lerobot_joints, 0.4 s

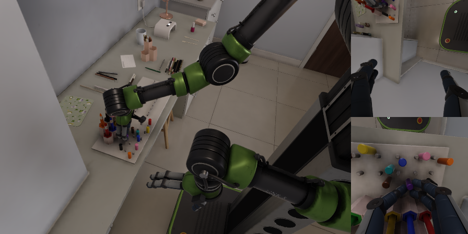R joints -30 24 49 -30 -88 -62, 524 -13 39, -1 12 -99, -12 99 12, 5, tips 0 -12 145, 12 14 147, -12 6 146. L joints 1 -42 140 0 -110 0, 246 222 206, 47 0 -88, -88 0 -47, 126, tips 0 75 145, 12 -74 147, -12 -74 147. Torso joints 740. Base. Camera 230 463 785, 13 -65 -75, -95 -31 11
{"right_j1.pos": -29.8, "right_j2.pos": 23.9, "right_j3.pos": 49.4, "right_j4.pos": -30.3, "right_j5.pos": -87.7, "right_j6.pos": -61.6, "right_grip.pos": 4, "right_thumb_x.pos": 0.0, "right_thumb_y.pos": -12.5, "right_thumb_z.pos": 145.3, "right_index_x.pos": 11.5, "right_index_y.pos": 13.6, "right_index_z.pos": 146.8, "right_middle_x.pos": -11.5, "right_middle_y.pos": 6.5, "right_middle_z.pos": 145.6, "left_j1.pos": 0.5, "left_j2.pos": -41.8, "left_j3.pos": 139.7, "left_j4.pos": 0.0, "left_j5.pos": -109.8, "left_j6.pos": -0.5, "left_grip.pos": 100, "left_thumb_x.pos": 0.0, "left_thumb_y.pos": 75.2, "left_thumb_z.pos": 145.4, "left_index_x.pos": 11.5, "left_index_y.pos": -74.1, "left_index_z.pos": 146.5, "left_middle_x.pos": -11.5, "left_middle_y.pos": -74.1, "left_middle_z.pos": 146.5, "t1.pos": 740.2, "forward.pos": 0.0, "left.pos": 0.0, "turn_left.pos": 0.0}

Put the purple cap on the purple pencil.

{"right_j1.pos": -29.2, "right_j2.pos": 20.6, "right_j3.pos": 63.1, "right_j4.pos": -30.7, "right_j5.pos": -96.2, "right_j6.pos": -67.8, "right_grip.pos": 0, "right_thumb_x.pos": 0.0, "right_thumb_y.pos": -10.3, "right_thumb_z.pos": 144.5, "right_index_x.pos": 11.5, "right_index_y.pos": 9.7, "right_index_z.pos": 145.8, "right_middle_x.pos": -11.5, "right_middle_y.pos": 5.8, "right_middle_z.pos": 145.4, "left_j1.pos": 0.5, "left_j2.pos": -41.9, "left_j3.pos": 139.7, "left_j4.pos": 0.0, "left_j5.pos": -109.8, "left_j6.pos": -0.5, "left_grip.pos": 100, "left_thumb_x.pos": 0.0, "left_thumb_y.pos": 75.2, "left_thumb_z.pos": 145.4, "left_index_x.pos": 11.5, "left_index_y.pos": -74.1, "left_index_z.pos": 146.5, "left_middle_x.pos": -11.5, "left_middle_y.pos": -74.1, "left_middle_z.pos": 146.5, "t1.pos": 740.2, "forward.pos": 0.0, "left.pos": 0.0, "turn_left.pos": 0.0}
